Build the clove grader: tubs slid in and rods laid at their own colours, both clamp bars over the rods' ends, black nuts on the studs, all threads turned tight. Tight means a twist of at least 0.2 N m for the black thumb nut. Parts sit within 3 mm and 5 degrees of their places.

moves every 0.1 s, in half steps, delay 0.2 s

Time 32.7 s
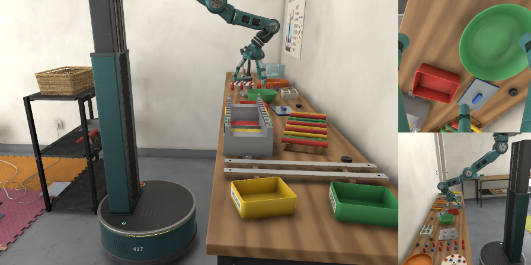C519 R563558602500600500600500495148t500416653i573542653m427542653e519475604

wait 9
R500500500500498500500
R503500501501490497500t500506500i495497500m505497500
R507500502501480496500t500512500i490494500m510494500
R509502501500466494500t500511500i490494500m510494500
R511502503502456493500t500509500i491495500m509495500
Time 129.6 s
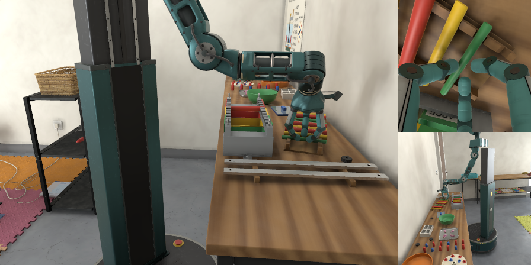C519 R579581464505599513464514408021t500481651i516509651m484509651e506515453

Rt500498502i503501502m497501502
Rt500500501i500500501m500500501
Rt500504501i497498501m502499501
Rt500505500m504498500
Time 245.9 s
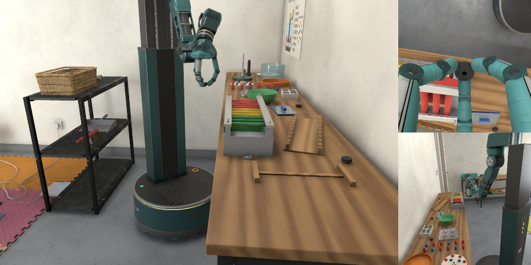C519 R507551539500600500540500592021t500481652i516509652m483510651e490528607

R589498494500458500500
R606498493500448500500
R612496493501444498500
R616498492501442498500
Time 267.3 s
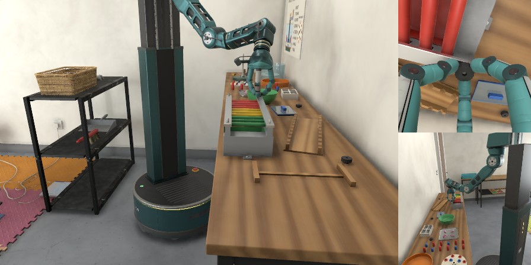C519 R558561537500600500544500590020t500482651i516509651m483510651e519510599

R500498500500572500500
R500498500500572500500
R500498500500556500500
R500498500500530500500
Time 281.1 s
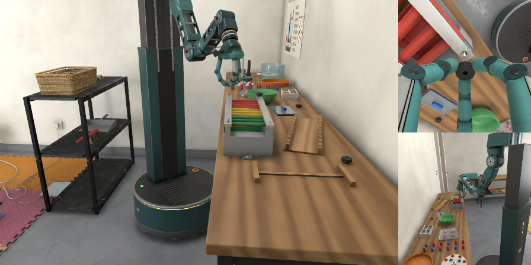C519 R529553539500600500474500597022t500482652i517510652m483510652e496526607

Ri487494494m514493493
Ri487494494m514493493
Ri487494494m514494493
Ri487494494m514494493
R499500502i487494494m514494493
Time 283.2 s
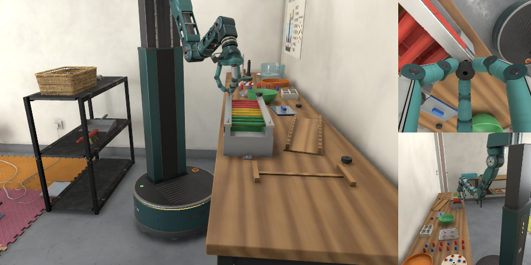C519 R529558540500600500475500597021t500482652i517510652m483510652e495528609

R500508500500524500500i487494494m514494493
R500502500500556500500i486494494m514494493
R500502500500576500500i486494494m514494493
R500502500500582500500i486494494m514494493
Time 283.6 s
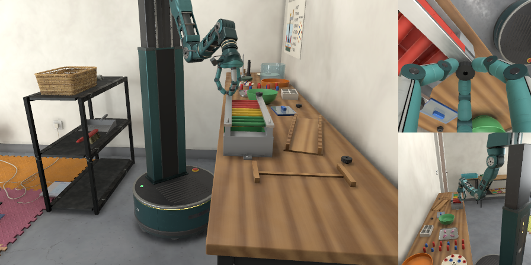C519 R529559540500600500487500599022t500482652i517510652m483510652e496527609

R500500500500582500500i486494493m514495493
R500502500500582500500i486494493m514495493
R502502501502582501500i486494493m514495493
R502500501502582501500i486494494m514495494
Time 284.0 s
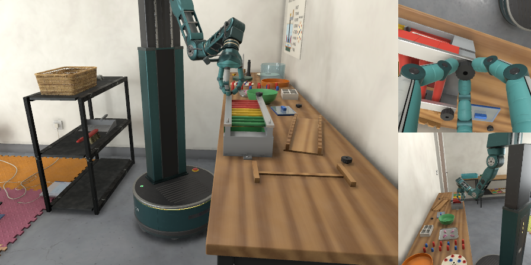C519 R529560540500600500552500585021t500482652i517510652m483510652e502524605

R502500501500558500500i487495494m514495494
R502500501500524500500i487495494m514495493
Ri486494494m514495494
R500500500500500500500i486494494m514495494
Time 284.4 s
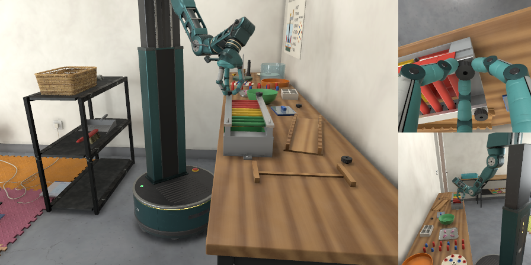C519 R529560540500600500582500557022t500482652i517510652m483510652e506519601

Rt500509496i488495494m513495494
Rt500504499i494498498m506498498
R500498500t500499500i501500500m500500499
R499498502t500499500m499500500
R499498502t500498500i501501500m499501500
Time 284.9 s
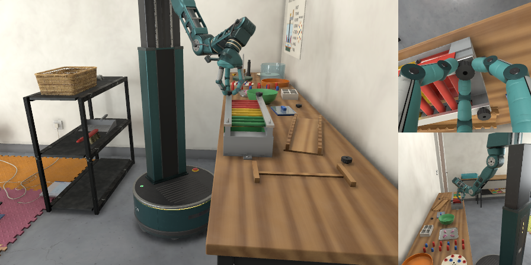C519 R529559540500600500582500557023t500481653i518510652m483510652e506519601

R510498501t500498500i502501500m499501500
R523498501t500496500i503502500m497502500
R517498512500498500500t500495499i503502500
R499500527500494500500m497502500
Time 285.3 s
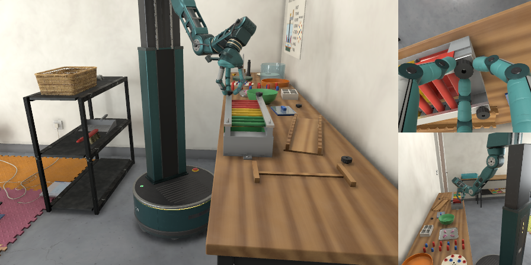C519 R531559540500600500582500557030t500475654i520511652m481511652e507519601

R500502538500490500500t500501498i502501500
R512500540502490501500t500504498
R499500523500490500500t500506498
R466500495501490498500t500510497
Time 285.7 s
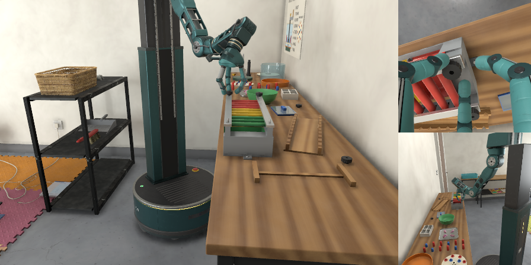C519 R531559546500600500579500561040t500466654i522513652m478513652e506522605

R460500468501490498500t500509498
R476502452500490500500t500502500
R476500458499492502500t500499501
R459502478499492502500
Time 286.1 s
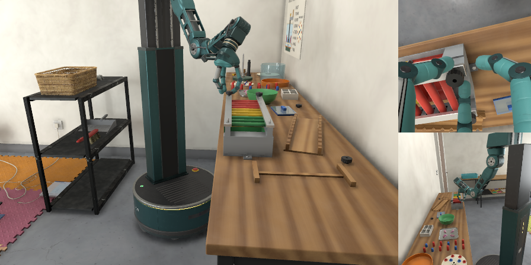C519 R526559540500600500573500568038t500476651i523513652m473516653e503522604

R477500480500492500500m507496498
R518500472500492500500m511494497
R547500486500492500500m510494497
R553500511499490502500m503499499
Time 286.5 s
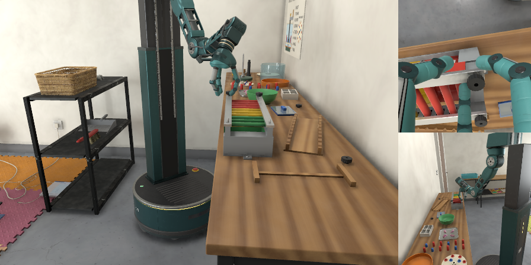C519 R524559535500600500570499571036t500474652i523513652m476514652e502521601

R549502506500490500500m499501501
R546502482498492499500
R527500494498492499500i493496499m498501501
R510500533499490497500i489493497
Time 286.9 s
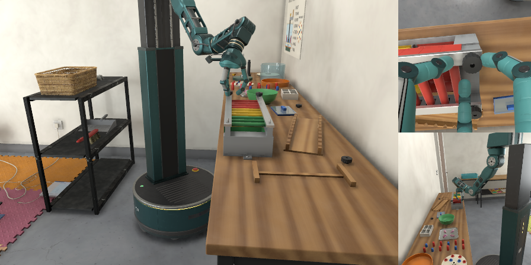C519 R533559536499600501565500576041t500474652i531518654m478513652e507518600

R484502547501490498500i489494497
R462500538500492500500i497498499
R466500537500492500500i501501500
R489502547502492501500t500505499
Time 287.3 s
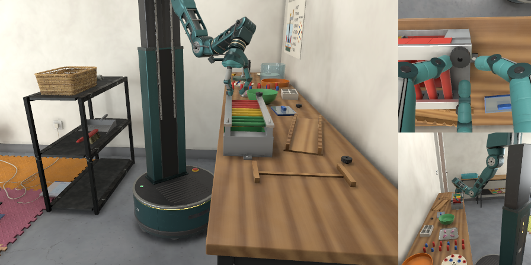C519 R532559542500600499559500580037t500469653i520512652m478513652e504523606

R487500525502490501500t500507499i502501501
R470502488502490501500t500511498
R473502460500492500500t500509498
R492500449500492500500t500502499
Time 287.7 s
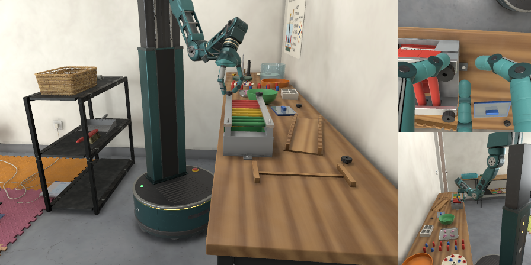C519 R525559544500600500553500585035t500475653i523513653m478513652e500526609

R488498454500490500500t500498500
R467500466500492500500
R483502475499492502500m507496498
R525502481499492502500m511494497
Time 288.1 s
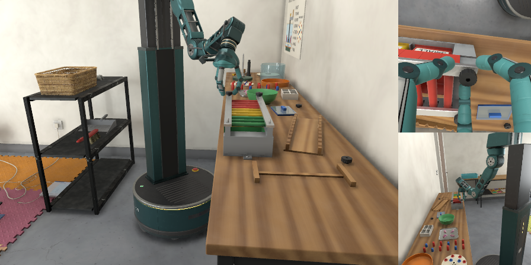C519 R524559537501600500548499588041t500475652i523513653m469518655e499524604

R551500500500492500500m511493497
R549500525498492499500m504498499
R544500519498490499500m499500500
R547500497500490500500
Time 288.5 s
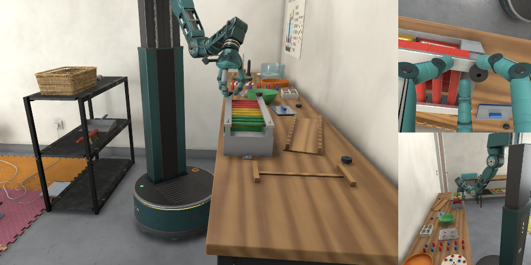C519 R530559536500600500543500590036t500474652i527515654m480512652e502523604

R528500503500492500500i493496498m498501501
R501500534499492497500i489494496
R470502540499490497500i489494496
R452500524500490500500i497498499
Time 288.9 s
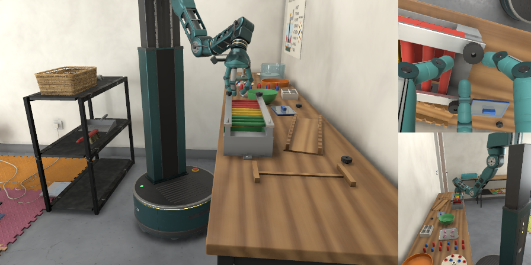C519 R535559540500600500536500593036t500474652i524514653m478513653e503523606

R456500523502492501500i501501501
R477502543502492501500
R482502523502492501500t500507498i502501501
R475502481502490501500t500510497
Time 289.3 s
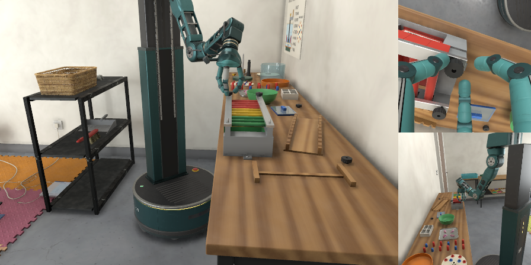C519 R527559546500600499530501595040t500466654i521512652m478513653e497528612

R487500451500490500500t500509497
R509500446500490500500t500501500
R504500451500492500500t500498501
R479502457500492500500m504498498
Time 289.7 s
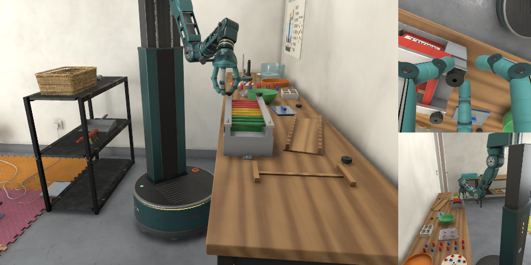C519 R526559539500600500521500598037t500476652i522513652m473515654e497527608

R492500474498492499500m506496498
R530500491499492502500m510494497
R546500515499492502500m510494497
R538500538500492500500m503498499
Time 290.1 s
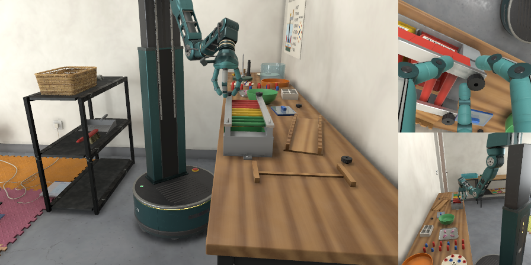C519 R529559534500600500515500599035t500474652i522513652m478513652e498524604

R537502533501490498500m499501500
R547502509501490498500
R528500511498492499500i494497498m498501501
R491500533498492499500i489494497
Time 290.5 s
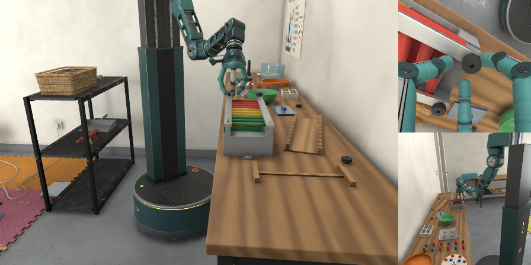C519 R535560539499600501509499600041t500474652i531518655m478512652e501524606

R461502529500490500500i489494496
R447500508501490498500i497498499
R452500511500492500500i501501501
R463502534502492501500t500505499
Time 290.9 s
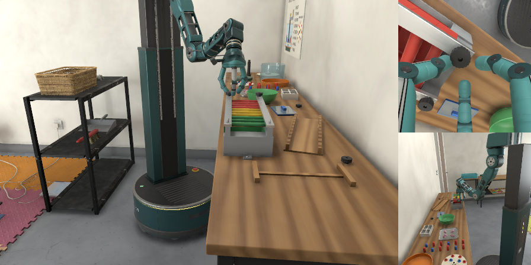C519 R530560543500600499502501600037t500469654i520512651m477513653e496528611

R476502515502492501500t500507498
R482502473502490501500t500511497
R502500450502490501500t500509497
R524500453500492500500t500502500
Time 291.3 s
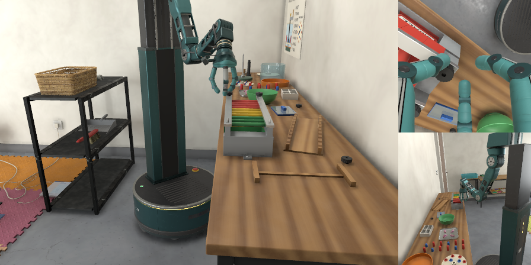C519 R523560543500600500496500600035t500474652i522513653m477513653e493530612

R517500455498492499500t500498501
R492502453498492499500
R501500473500492500500m507496498
R532500500499492502500m510494497
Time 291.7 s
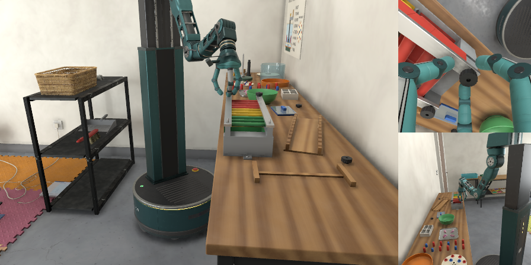C519 R526560533500600500488500599041t500474652i522513653m469518655e495526605

R539500528500490500500m511494497
R527500547498490499500m503498499
R526502542500492500500m499500500
R542502525500492500500
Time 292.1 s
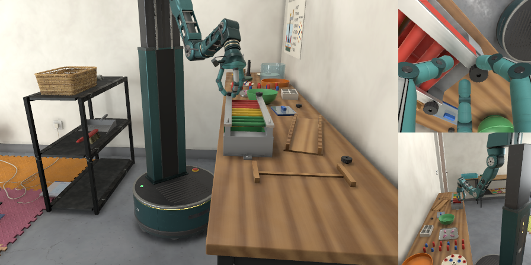C519 R531560537500600500483500598036t500474653i526515654m480512652e497526607

R527500515501490498500i494496498m498501501
R494500519501490498500i489494497
R467502504i488493496
R458500482i494496498
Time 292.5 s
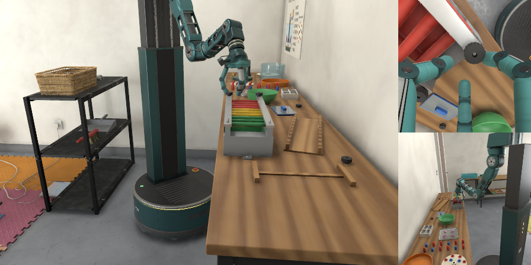C519 R535560543500600500476500597037t500474653i525515653m478513653e497528610

R468500477i500500499
Ri501501501
R499500497i502501501
Ri502501501
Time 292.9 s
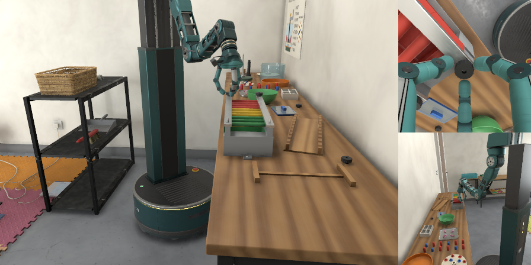C519 R529560540500600500475500597034t500474653i521512652m477513653e494528609

hold
R503500509500498500500
R506500521
R494500519
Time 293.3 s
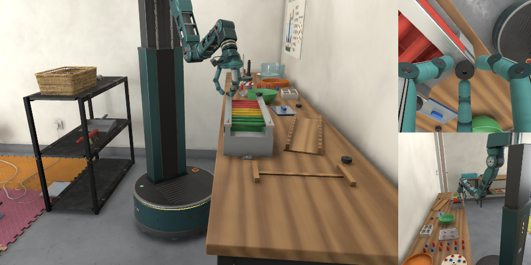C519 R529560540500600500475500597035t500474653i522513652m477513653e494528610

R476500509
R468500515t500503499
R469502530t500505498
R478502509t500508498
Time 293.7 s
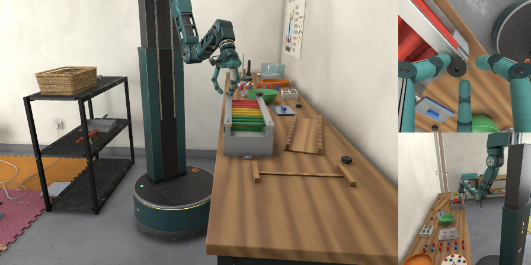C519 R525560543500600499474501597040t500467654i522513652m477513653e492530612

R489502469t500511497
R511500453t500510497
R534500461t500501500
R526500460t500498501
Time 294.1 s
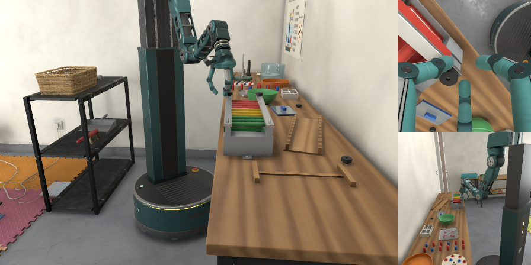C519 R523560540500600501474499597035t500476652i522513652m476514653e492529610

R499498451m505497498
R498500468m507496497
R518498497t500499500m512493496
R516498527m512493496
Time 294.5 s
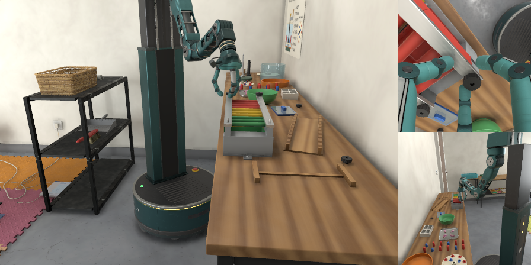C519 R527560533500600501474499597041t500474653i522513652m470518654e495525604

R502498545
R496502539m501499500
R496502520
Rm498501501
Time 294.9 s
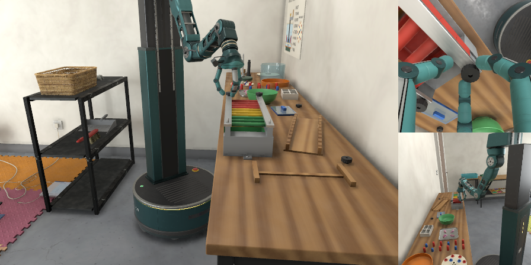C519 R529560539500600500475500597034t500474652i522513652m480512651e494528609

R501500498500500500500m498501501
R501500498t500501500i499499500m499500501
Rt500507500i494497500m505497500
Ri495497500m504498500
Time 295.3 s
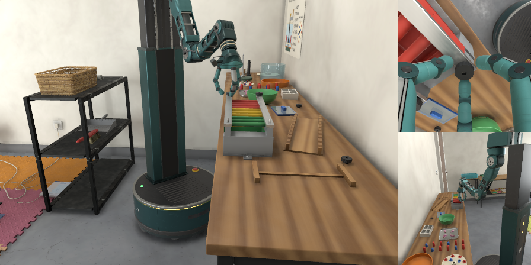C519 R529560540500600500474500597034t500474652i522513652m478513652e494528609

Rt500507497i490494496m510495496
Rt500501500i498499500m502499500
Rt500503499i497499499m502499499
Rt500512496i487492494m513492494
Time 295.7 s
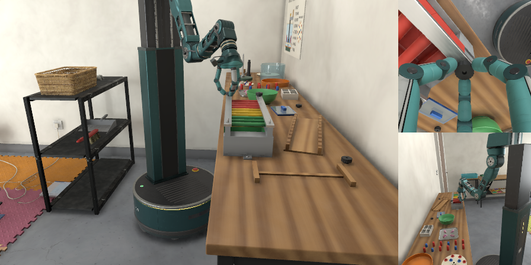C519 R529560540500600500474500597024t500479652i517510652m482510652e494528609

Rt500520490i476486485m524486485
Rt500523488i473484481m528484481
R500500500500524500500
R500500500500558500500
